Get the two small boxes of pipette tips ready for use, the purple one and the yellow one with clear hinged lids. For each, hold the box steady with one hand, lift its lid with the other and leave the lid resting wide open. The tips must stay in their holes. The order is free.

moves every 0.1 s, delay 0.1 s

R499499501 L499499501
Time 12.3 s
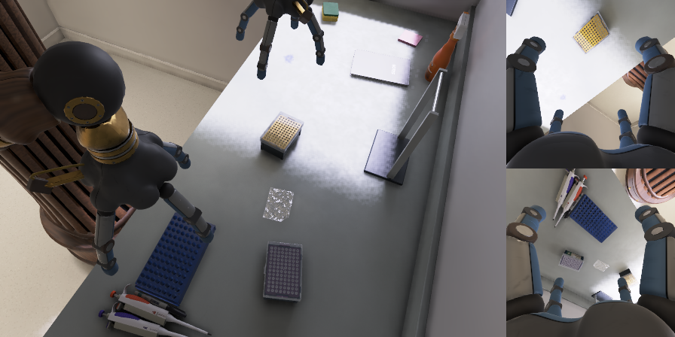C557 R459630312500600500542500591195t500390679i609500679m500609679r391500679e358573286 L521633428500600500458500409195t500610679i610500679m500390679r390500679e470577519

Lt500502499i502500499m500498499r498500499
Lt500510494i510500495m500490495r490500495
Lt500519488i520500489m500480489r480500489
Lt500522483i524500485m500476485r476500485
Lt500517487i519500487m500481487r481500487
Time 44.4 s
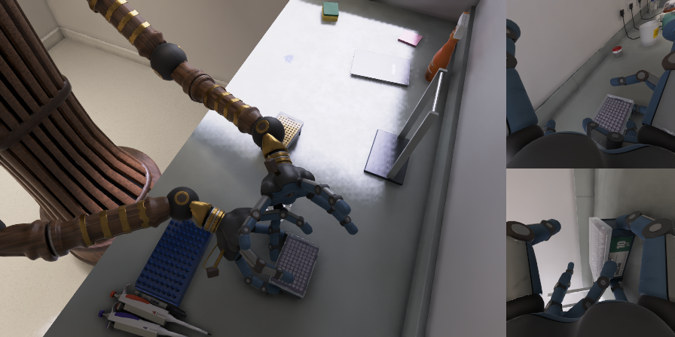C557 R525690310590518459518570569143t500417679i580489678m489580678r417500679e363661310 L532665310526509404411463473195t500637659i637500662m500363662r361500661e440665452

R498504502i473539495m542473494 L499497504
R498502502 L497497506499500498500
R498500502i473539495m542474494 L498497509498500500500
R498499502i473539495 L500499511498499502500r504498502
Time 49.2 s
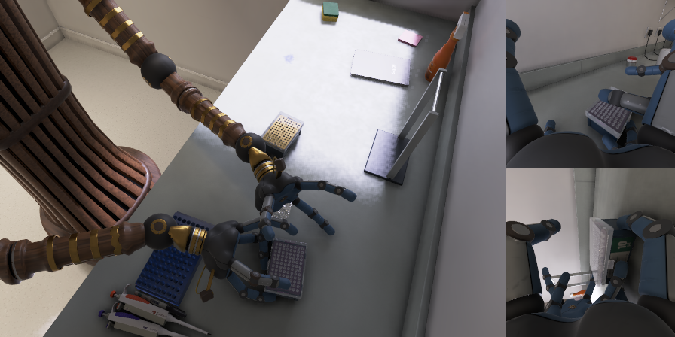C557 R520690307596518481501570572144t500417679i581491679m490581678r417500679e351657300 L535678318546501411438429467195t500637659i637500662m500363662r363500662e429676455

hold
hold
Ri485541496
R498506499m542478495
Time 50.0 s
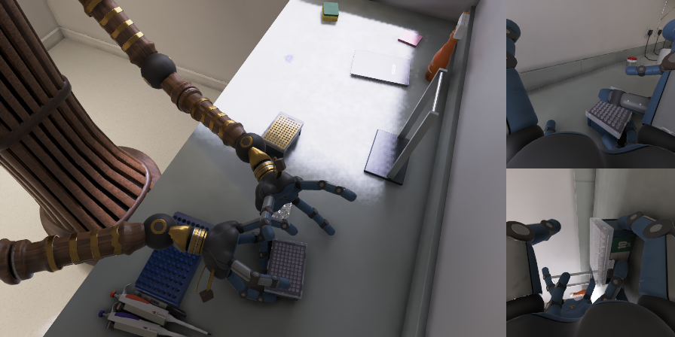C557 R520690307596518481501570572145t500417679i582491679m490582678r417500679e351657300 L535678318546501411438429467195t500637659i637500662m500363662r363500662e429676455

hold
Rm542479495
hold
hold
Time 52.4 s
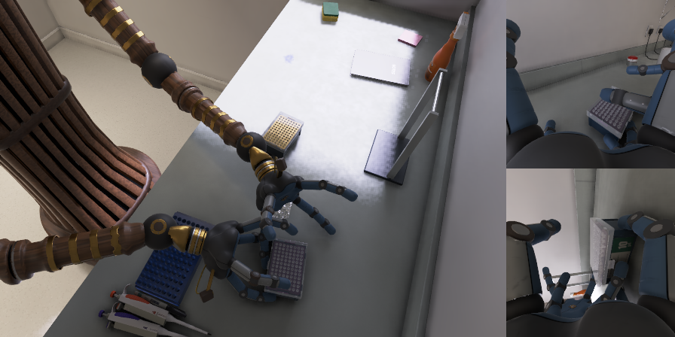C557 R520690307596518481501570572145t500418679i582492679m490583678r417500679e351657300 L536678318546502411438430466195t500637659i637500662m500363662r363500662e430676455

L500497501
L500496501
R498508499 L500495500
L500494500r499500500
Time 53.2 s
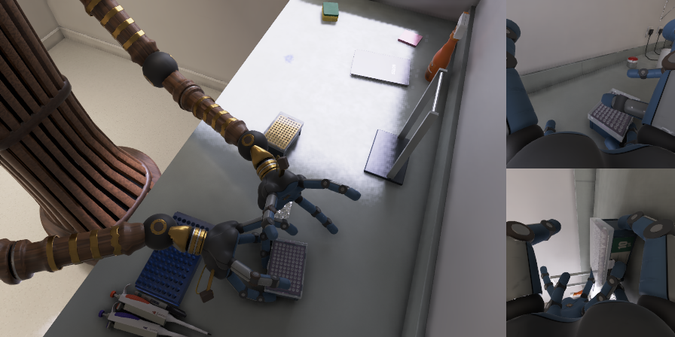C557 R520690307596518481501570572145t500418679i582492679m490582678r417500679e351658300 L537676317546502411437430466195t500637659i637500662m500363662r358499660e431675455

L499492499r505503503
L500492499499499501500r506504504
Rm541482495 L500492499r507505504
L501493499
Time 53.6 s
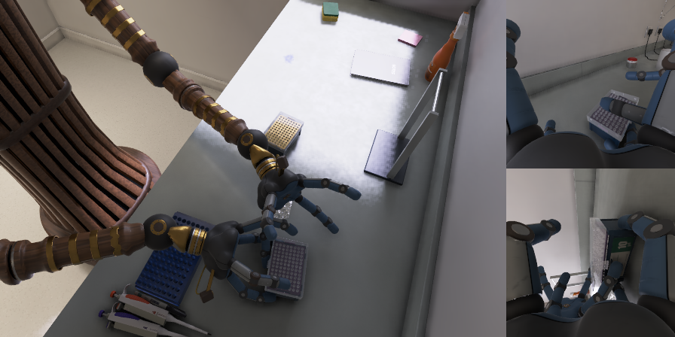C557 R520690307596518481501570572145t500418679i583492679m490582679r417500679e351657300 L536674317546502411437430466195t500637659i637500662m500363662r359498660e432674455

L501494500r507504504
hold
Lr505499502
Rm541483496 Lr504498502
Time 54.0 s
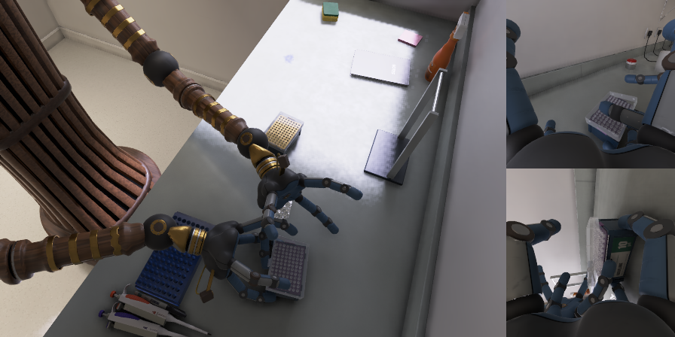C557 R520690307596518481501570572145t500418679i583492679m490582678r417500679e351658301 L536673316545503411438429466195t500637659i637500662m500363662r362503662e432674455

Lr504497502
Lr503497502
Lr502496501
hold
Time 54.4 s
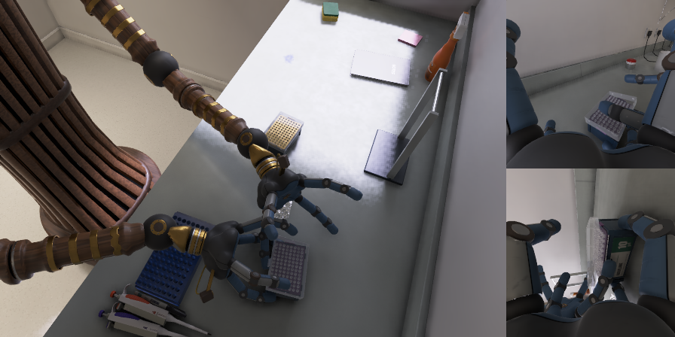C557 R520690307596518481501570572145t500418679i583492679m490582678r417500679e351658301 L536673316545503411438429466195t500637659i637500662m500363662r363503662e432674455

Lr502496501
hold
Lr502496501
Rm541484496
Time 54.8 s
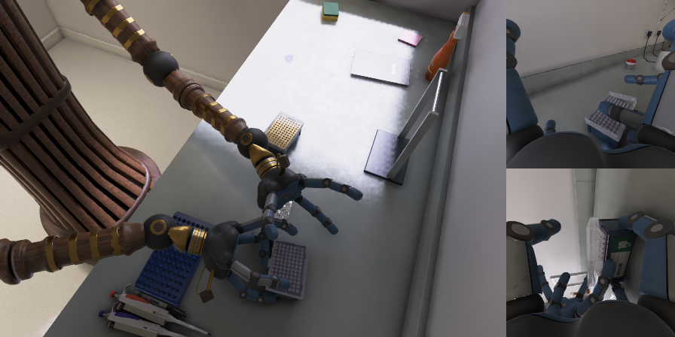C557 R520690307596518481501570572145t500418679i583492679m490582678r417500679e351658301 L536673316545503411438429466195t500637659i637500662m500363662r362501662e432674454

Lr502496501
hold
Lr502496501
hold
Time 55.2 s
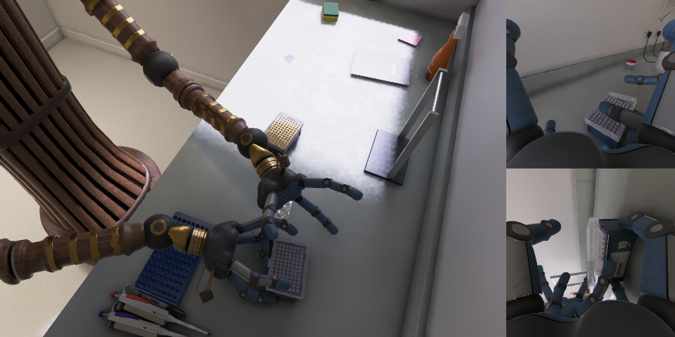C557 R520690307596518481501570572145t500418679i583492679m490582678r417500679e351658301 L536672316545503411438429467195t500637659i637500662m500363662r362501662e432674454

hold
hold
hold
Lr502496501
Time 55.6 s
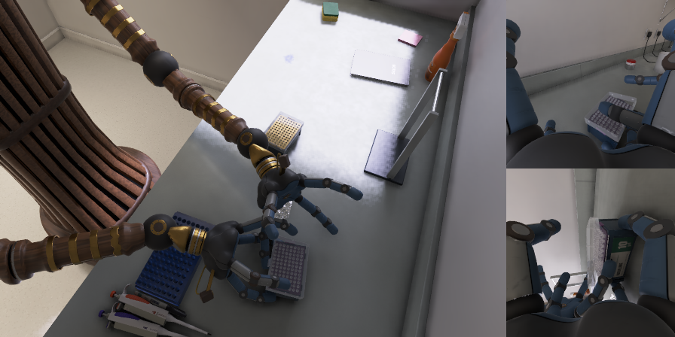C557 R520690307596518481501570572145t500418679i583492679m490582678r417500679e351658301 L536672316545503411439429467195t500637659i637500662m500363662r362500662e432674454

hold
hold
Rm541485496
hold
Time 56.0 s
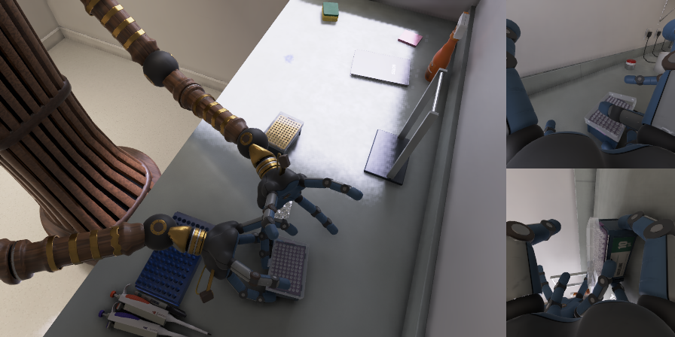C557 R520690307596518481501570572145t500418679i583492679m491582678r417500679e351658301 L536672316545503411439429467195t500637659i637500662m500363662r362500662e432674454

hold
hold
hold
hold
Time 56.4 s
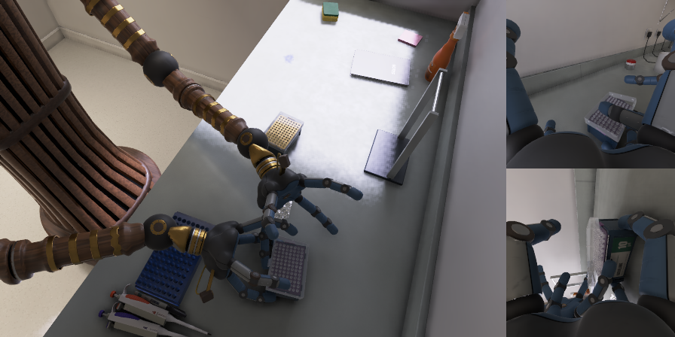C557 R520690307596518481501570572145t500418679i583492679m491582678r417500679e351658301 L536672316545503411439429467195t500637659i637500662m500363662r362500662e432674454

hold
hold
hold
hold
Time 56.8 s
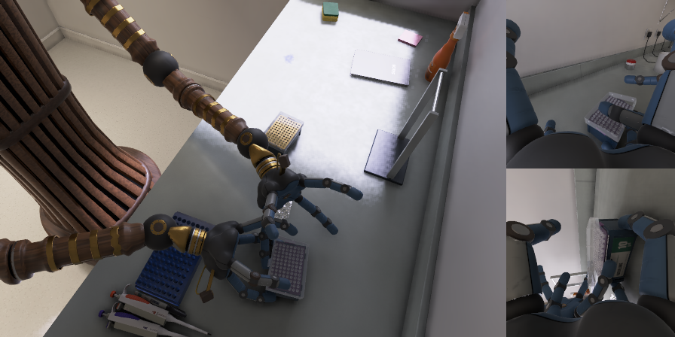C557 R520690307596518481501570572145t500418679i583492679m491582678r417500679e351658301 L536672316545503411439429467195t500637659i637500662m500363662r362500662e432674454

hold
hold
hold
hold
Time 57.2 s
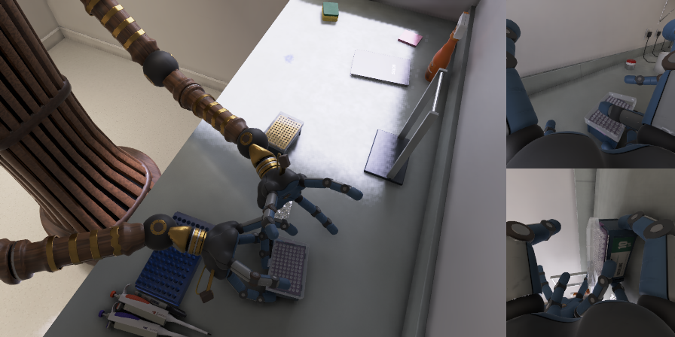C557 R520690307596518481501570572145t500418679i583492679m491582678r417500679e351658301 L536672316545503411439429467195t500637659i637500662m500363662r362500662e432674454

Rm541486496 Lr501496501
hold
hold
Lr503497502
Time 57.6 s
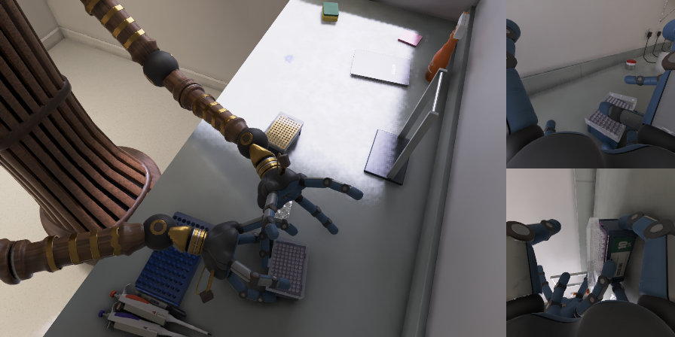C557 R520690307596518481501570572145t500418679i583492679m491583678r417500679e351658301 L536672316546502411439429467195t500637659i637500662m500363662r360500661e432674454

hold
Lr504497502
hold
Lr504497502
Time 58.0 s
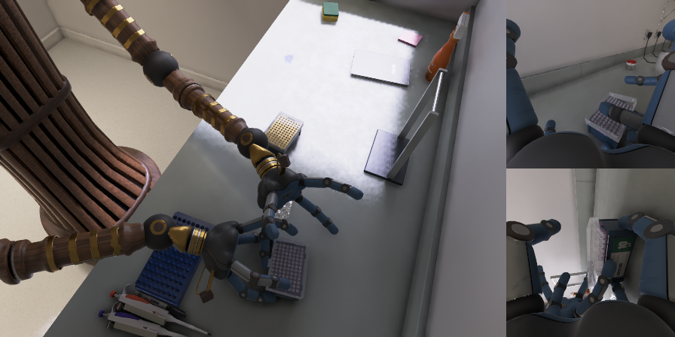C557 R520690307596518481501570572145t500418679i583492679m491583678r417500679e351658301 L536672316546502411439429467195t500637659i637500662m500363662r361500661e432674454

hold
hold
hold
hold
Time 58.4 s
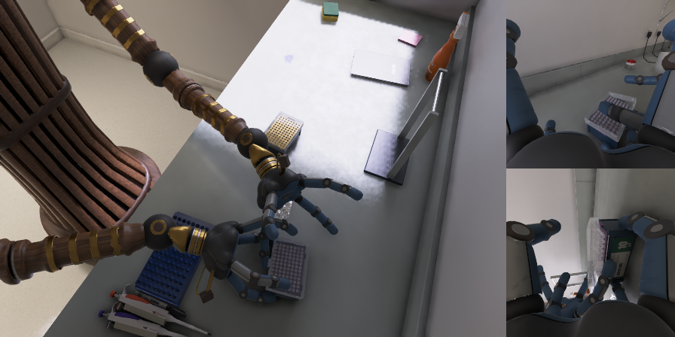C557 R520690307596518481501570572146t500418679i583492679m491583678r417500679e351658301 L536672316545503411439428467195t500637659i637500662m500363662r362500662e432674454

hold
hold
hold
hold
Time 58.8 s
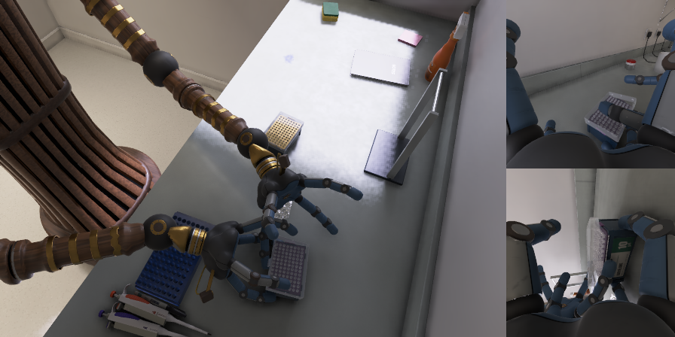C557 R520690307596518481501570572146t500418679i583492679m491583678r417500679e351658301 L536672316545503411439428467195t500637659i637500662m500363662r362500662e432674454

hold
hold
hold
Lr502497501
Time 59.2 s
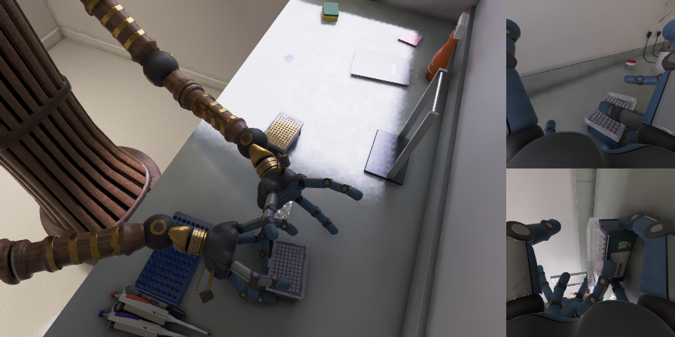C557 R520690307596518481501570572146t500418679i583492679m491583678r417500679e351658301 L536672316545503411439428467195t500637659i637500662m500363662r362500662e432674454

hold
hold
hold
hold
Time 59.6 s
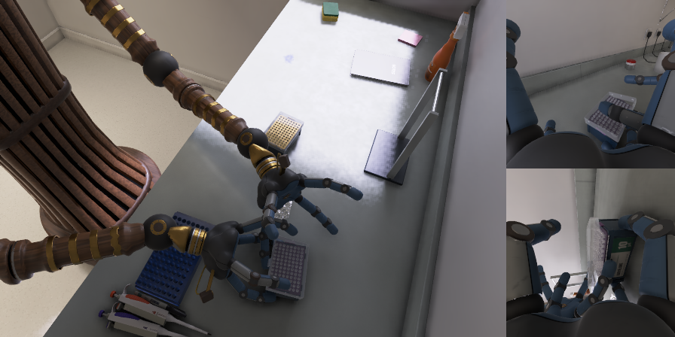C557 R520690307596518481501570572146t500418679i583492679m491583678r417500679e351658301 L536672316545503411439428467195t500637659i637500662m500363662r362500662e432674454

hold
hold
hold
hold
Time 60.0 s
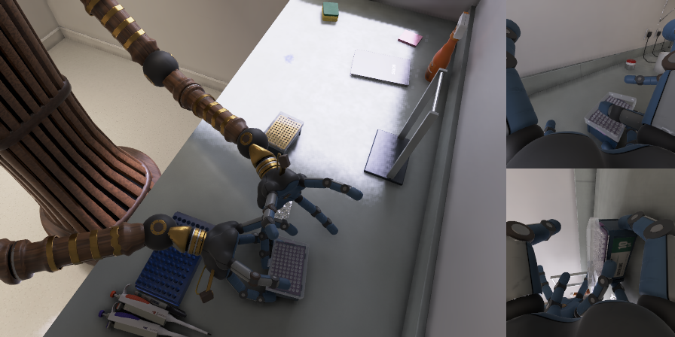C557 R520690307596518481501570572146t500418679i583492679m491583678r417500679e351658301 L536672316545503411439429467195t500637659i637500662m500363662r362500662e432674454

hold
hold
hold
hold
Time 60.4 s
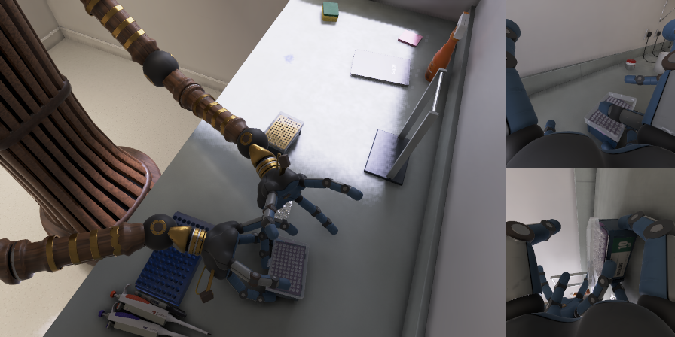C557 R520690307596518481501570572146t500418679i583492679m491583678r417500679e351658301 L536672316545503411439429467195t500637659i637500662m500363662r362500662e432674454

hold
R499507500 L499499504e495504498
R499506500t500498500i492540497m541488497r498500500 L497498505499498498500r502498501e493507499
R498505500i493536498m541488497 L496496505e495505502
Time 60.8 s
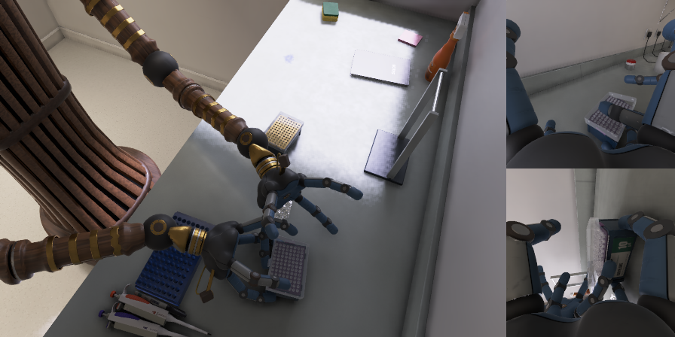C557 R520689307596518481501570572146t500418679i583493679m491583678r417500679e351658300 L536672316546503411439429466195t500637659i637500662m500363662r362500662e431675454

R498504500t500497500i493536497m541488497r497500500 L498493506r501499501
R499504501t500497500i493536497m540489497r497500500 L500492506
R499504501t500497500i493536496m536488497r497500500 L502491506
R499504501t500497500i493536497m536489497r497500500 L505486509r501500501
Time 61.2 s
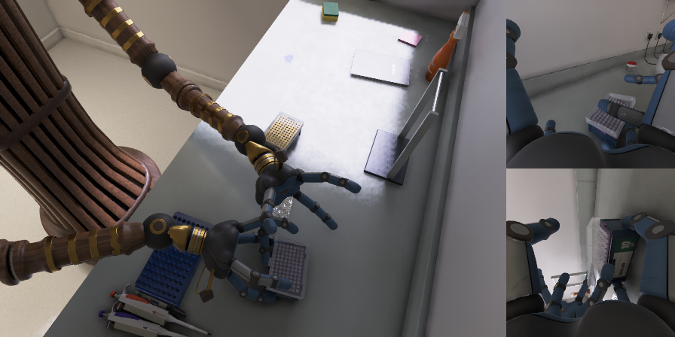C557 R520688307596518481501570572152t500415679i587496679m494586679r415500679e351657300 L536670318547501412438429466195t500637659i637500662m500363662r362498662e430676455

R498504501m536488497 L509482512
R498505501t500499500i490534497m535487497 L512483514500499500500r499501500
R498506500 L513485516500498500500r499502499
Ri487532496m533485496 L515488516500497500500
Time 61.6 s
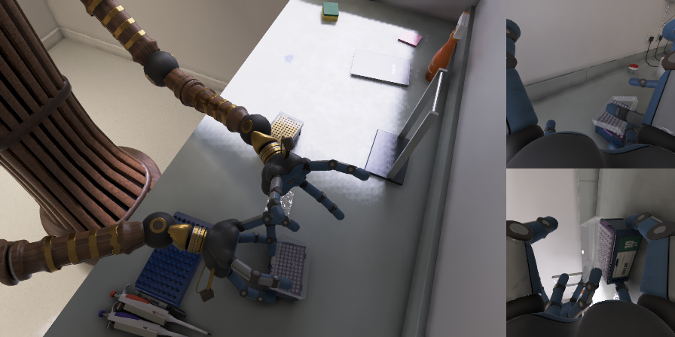C557 R520687307596518481501570572159t500412679i592500679m499590679r412500679e351656299 L540663323548501412438429466195t500637659i637500662m500363662r362498662e432676457

Ri486532496 L516491514500496500500
Ri485531496m533484496 L515493510500495500500
Ri484531497m533483497 L515494506500495500500
L515494503500495500500
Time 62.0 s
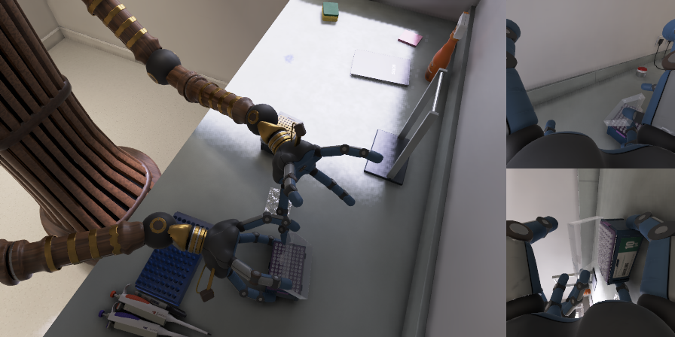C557 R520687307597518481501570572160t500412679i592501678m499591678r412500679e351656299 L547659329553501415440429462195t500637659i637500662m500363662r362500662e433675458

Ri483531497m533482497 L515494503500495500500
Ri482531497 L513494502500495500500
Rm533481497 L512495500500496500500
Ri481530497 L512495500500496500500
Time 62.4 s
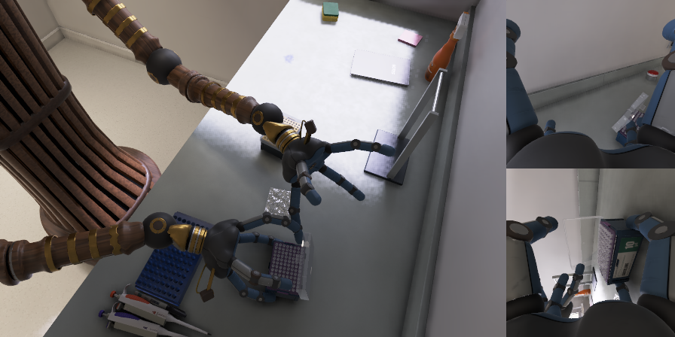C557 R520687307597518481501570572159t500412679i592501678m499591678r412500679e351656299 L554657330558501419443429458195t500637659i637500662m500363662r362500662e435672455

Ri480530497m533480497 L512496501
L510497500500498500500
Ri479530497m533479496 L510499500500497500500
L507501500
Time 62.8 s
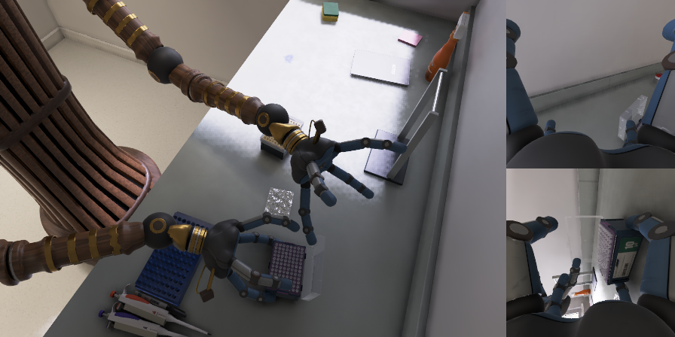C557 R520687307597518481501570572159t500412679i591501678m499591678r412500679e351656299 L560655329562501421445429456195t500637659i637500662m500363662r362500662e437668452

Ri478530497m533478496 L505500500
L503500501
Ri477530498m533478497
Rm533477497
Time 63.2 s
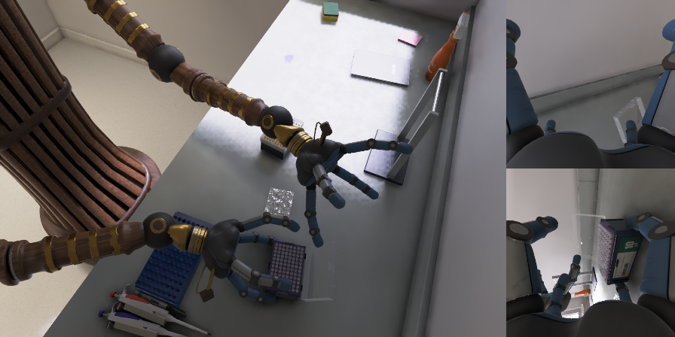C557 R520687307597518481501570572159t500412679i591500678m499590678r412500679e351656299 L563656329563501422446429455195t500637659i637500662m500363662r362500662e439665451

Ri476530498
Ri476530497m533476497
Ri475530497
L498499501
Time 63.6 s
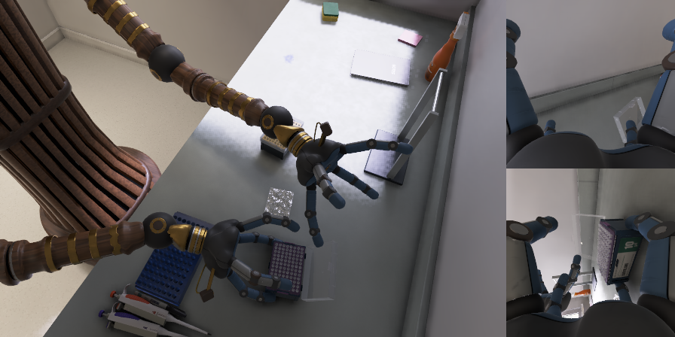C557 R520687307596518481501570572159t500412679i591500678m499590678r412500679e351656299 L563656329563501422446429455195t500637659i637500662m500363662r362500662e439665451

Ri474530497m533475497
hold
Rm533474497
Ri473529497 L498499501
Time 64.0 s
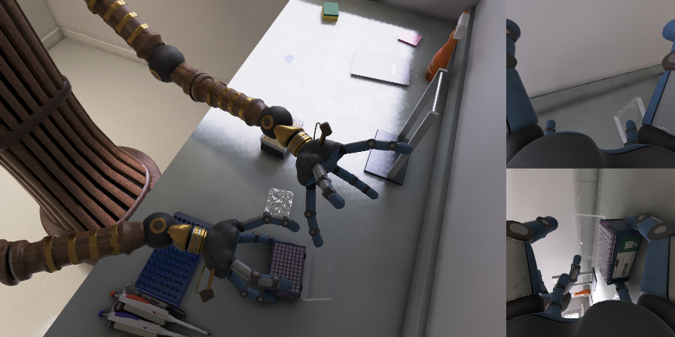C557 R520687307596518481501570572159t500412679i591500678m499590678r412500679e351656299 L563656329563501422446429455195t500637659i637500662m500363662r362500662e439665451

hold
Ri472529497m534473497
hold
Ri471529497
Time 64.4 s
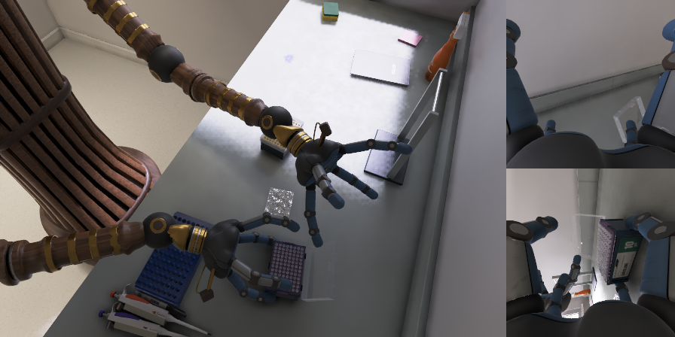C557 R520687307596518481501570572159t500412679i591500678m499590678r412500679e351656299 L563656329563501422446429455195t500637659i637500662m500363662r362500662e438666451

Ri471529496m534472496
hold
Ri471529496
Ri471529496m534471496
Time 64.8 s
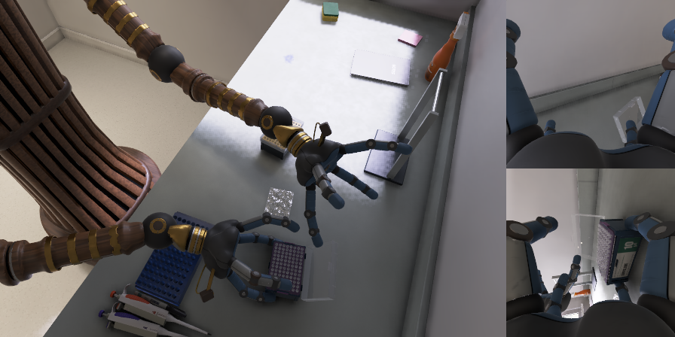C557 R520687307596518481501570572159t500412679i590500678m498590679r412500679e351656299 L563656329563501422446429455195t500637659i637500662m500363662r362500662e438666451

hold
Ri470529497
hold
Rm534470496
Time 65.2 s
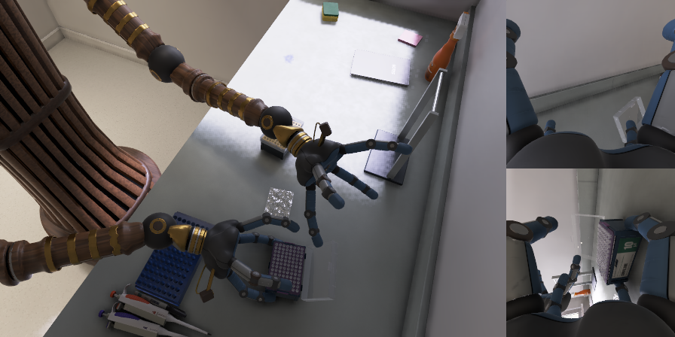C557 R520687307596518481501570572159t500412679i590500678m498590679r412500679e351656299 L563656329563501422446429455195t500637659i637500662m500363662r362500662e438666451

hold
hold
Ri469530497m535469496
Ri469530497
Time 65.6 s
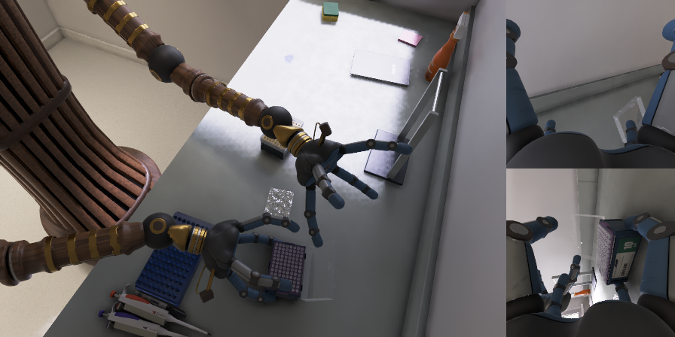C557 R520687307596518481501570572159t500412679i589500679m497590679r412500679e351656299 L563656329563501422446429455195t500637659i637500662m500363662r362500662e438666451

Ri469530496m535469495
Rm535469495
hold
Rm535469495
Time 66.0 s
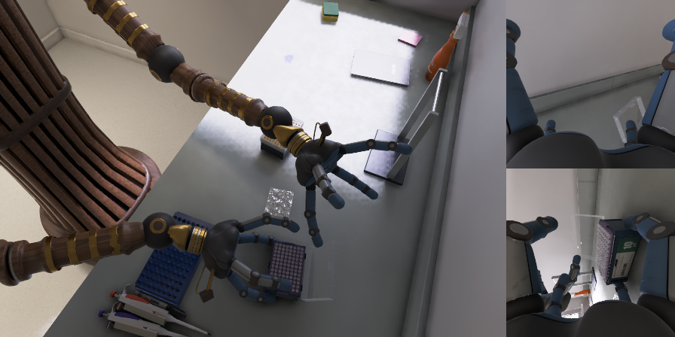C557 R520687307596518481501570572158t500412679i589499679m497589679r412500679e351656299 L563656329563501422446429455195t500637659i637500662m500363662r362500662e438666451

hold
Rm535469495
Ri468531495
hold
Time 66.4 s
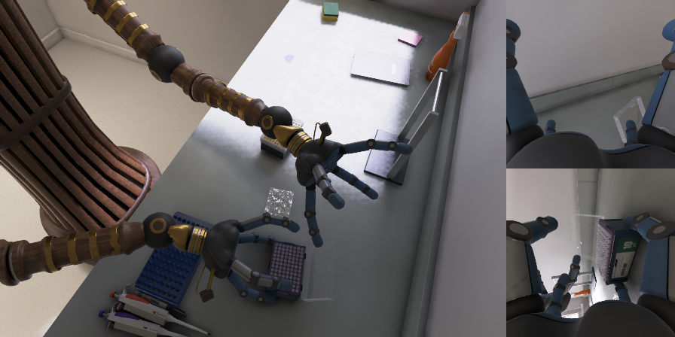C557 R520687307596518481501570572158t500412679i589499679m497589679r412500679e351656299 L563656329563501422446429455195t500637659i637500662m500363662r362500662e438666451

hold
Ri468532495m535468495
hold
hold
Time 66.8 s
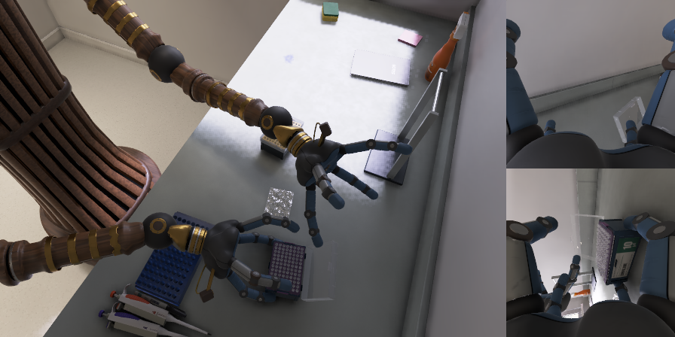C557 R520688307596518481501570572158t500412679i589499679m497589679r412500679e351656299 L563656329563501422446429455195t500637659i637500662m500363662r362500662e438666451

hold
hold
Ri468533495
hold
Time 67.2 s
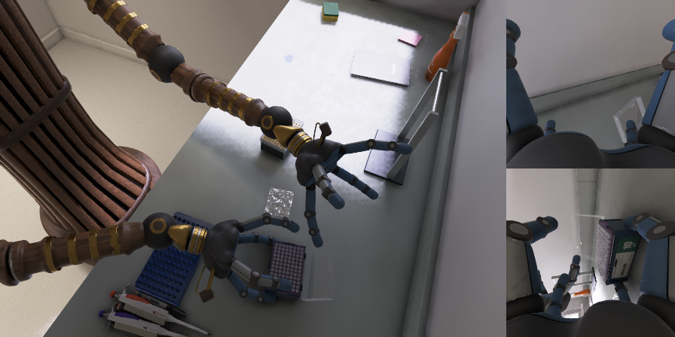C557 R520688307596518481501570572158t500412679i589499679m497589679r412500679e351656299 L563656329563501422446429455195t500637659i637500662m500363662r362500662e438666451

hold
hold
hold
hold
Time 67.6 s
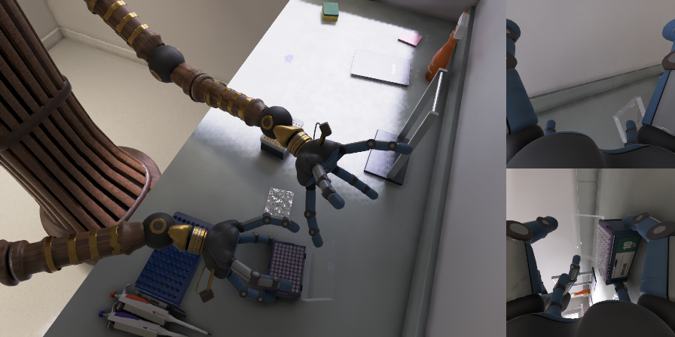C557 R520688307596518481501570572158t500412679i589499679m497589679r412500679e351656299 L563656329563501422446429455195t500637659i637500662m500363662r362500662e438666451

Rm535467495
hold
hold
hold
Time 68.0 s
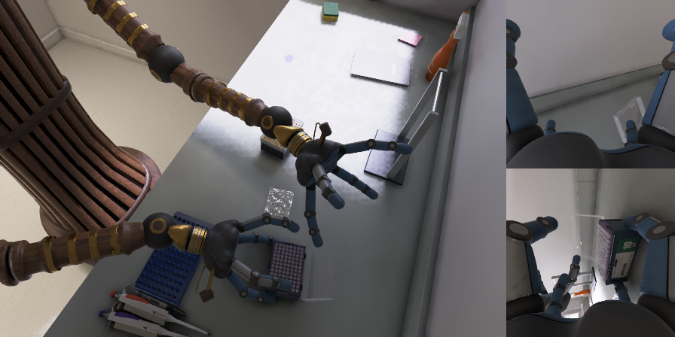C557 R520688307596518481501570572157t500412679i589499679m497589679r412500679e351656299 L563656329563501422446429455195t500637659i637500662m500363662r362500662e438666451

hold
hold
hold
hold
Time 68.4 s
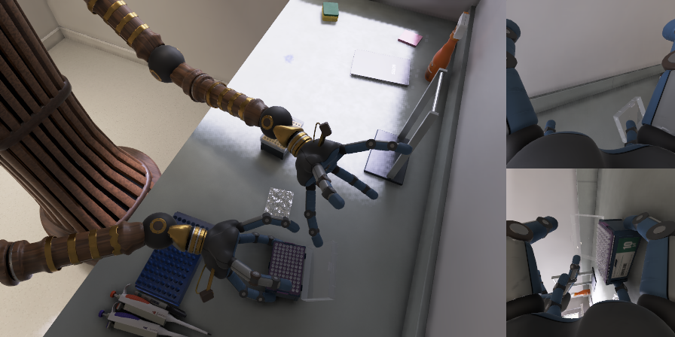C557 R520688307596518481501570572157t500412679i589499679m497589679r412500679e351656299 L563656329563501422446429455195t500637659i637500662m500363662r362500662e438666451

hold
hold
hold
hold
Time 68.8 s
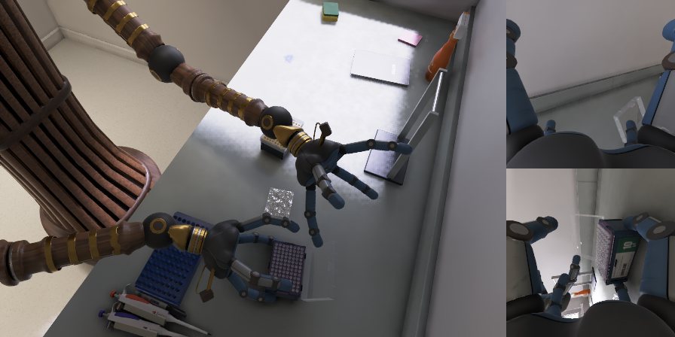C557 R520688307596518481501570572157t500412679i589499679m497589679r412500679e351656299 L563656329563501422446429455195t500637659i637500662m500363662r362500662e438666451

hold
hold
Rm535466495
hold
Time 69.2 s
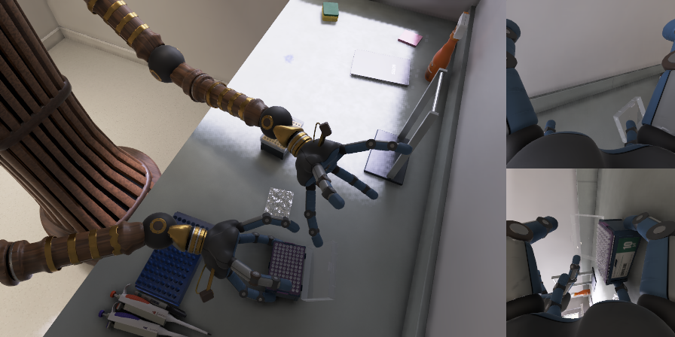C557 R520688307596518481501570572157t500412679i589499679m497589679r412500679e351656299 L563656329563501422446429455195t500637659i637500662m500363662r362500662e438666451

hold
Ri467533495
hold
Rt500499500i468533495m535467495r499500500
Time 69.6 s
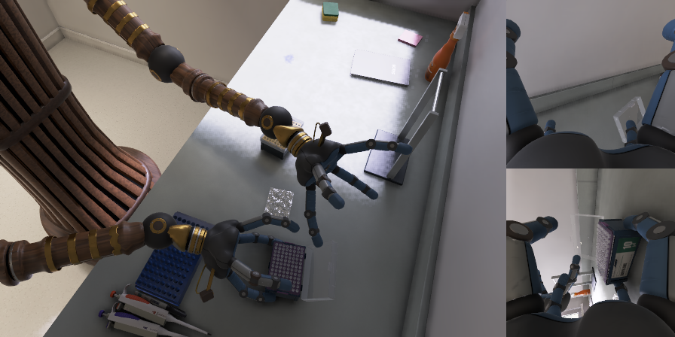C557 R520688307596518481501570572157t500412679i589499679m497589679r412500679e351656299 L563656329563501422446429455195t500637659i637500662m500363662r362500662e438666451

R499502501t500498500i470533496m536469496r498500500 L497497504
R499500501t500499500i469533496m535468496r499500500 L495496508500501500500
R499498502t500496500i473533497m536472497r496500500 L493494514500503500500
R499497502t500499500i470533496m535469496r499500500 L491491521500504500500
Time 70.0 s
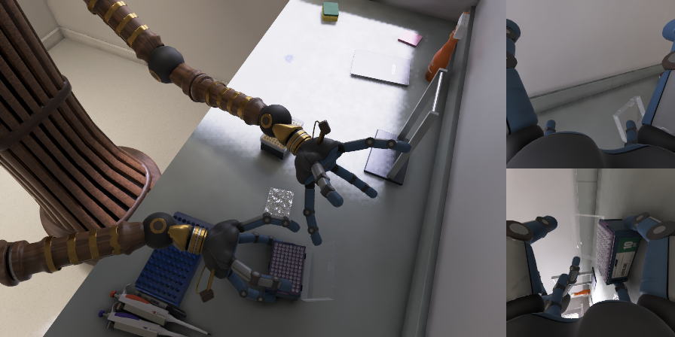C557 R520687307596519481501570572159t500410679i589499679m497589679r411500679e351655299 L562656330563502422446429455195t500637659i637500662m500363662r362500662e438667452

R499496502t500495500i475533498m535474498r495500500 L490490530500505500500
R499497501t500498500i471531497m533470497r500500499 L489489537499505500500
R499497501t500495500i475531499m532475499r495500500 L490489544499506500500e497514528
R499498501t500498500i471528498m531471498r499500500 L491490547500507499500
